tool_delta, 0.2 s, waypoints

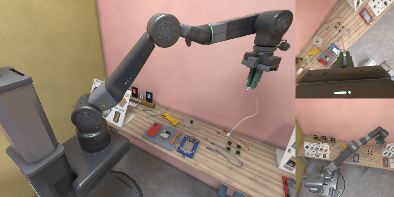R 430 256 539, 4 100 -4, 29 -5 -96, 8. Base. Camera 711, 1 52 85, 100 -2 0

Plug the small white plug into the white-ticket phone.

R500500500500500500492 B500500500
